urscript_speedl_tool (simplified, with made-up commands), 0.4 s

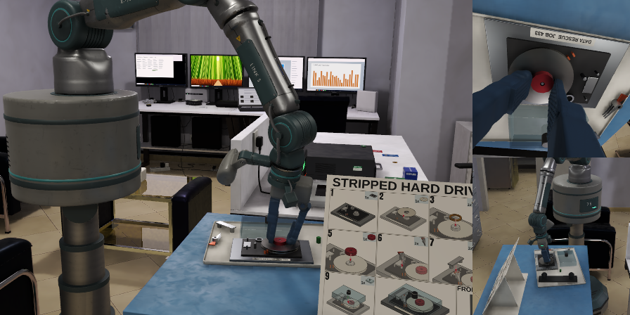R 88 407 1028, -10 98 19, -98 -14 17, 27. Base. Camera 450, 0 22 98, 100 -1 0

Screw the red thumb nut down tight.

speedl(in_tool([-0.012, -0.010, 0.001, 0.18, -0.16, 1.03]), a=5)
rq_move(205)
set_base([0.000, 0.000, 0.000])
